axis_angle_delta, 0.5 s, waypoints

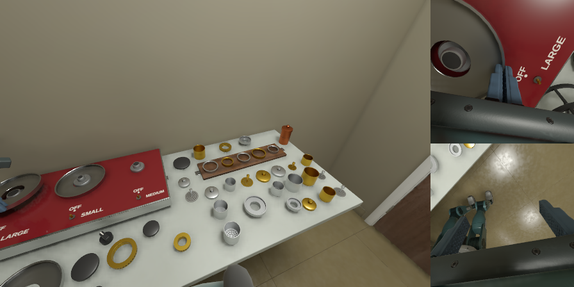R 358 -400 384, 0 0 -100, 0 -100 0, 110. L 340 689 105, 0 -4 -100, -84 -55 3, 3. Base. Camera 116 9 572, 79 8 -60, 11 -99 0

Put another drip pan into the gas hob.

right position: 0.0 0.0 0.0; rotation: -0.04 0.97 -0.24 0.1
left position: 0.0 0.0 -2.3; rotation: 0.69 -0.73 0.02 0.2; gripper: 0.0
base: 0.0 0.0 0.0
